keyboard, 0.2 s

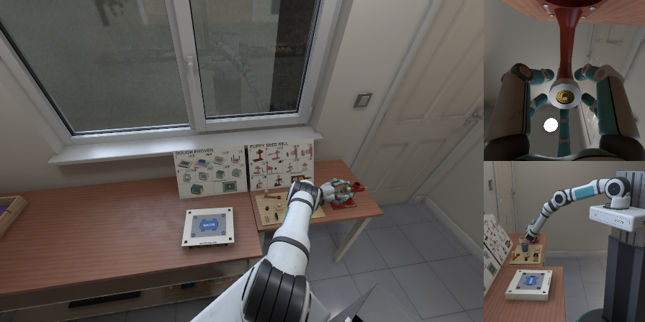R 573 866 727, 99 0 14, -9 -78 62, 64, tips 0 -40 146, 38 -13 146, 24 32 146, -23 32 146, -38 -12 146. Base. Camera 1731, 0 67 74, 100 0 0

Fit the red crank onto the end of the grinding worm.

> a3
